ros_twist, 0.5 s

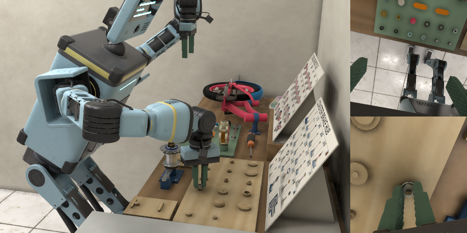R 503 -279 33, 0 0 -100, -87 -50 0, 15. L 354 213 354, 0 0 -100, 0 -100 0, 110. Base. Camera 715 -1389 627, -24 92 -32, 97 25 -1

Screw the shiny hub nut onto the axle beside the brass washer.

right_twist: {linear: {x: -0.003, y: 0.001, z: 0.052}, angular: {x: 0.00, y: 0.00, z: 0.02}}
right_gripper: {position: 0.000}
left_twist: {linear: {x: 0.000, y: 0.000, z: 0.000}, angular: {x: 0.00, y: 0.00, z: 0.00}}
left_gripper: {position: 0.110}
cmd_vel: {linear: {x: 0.000, y: 0.000}, angular: {z: 0.000}}
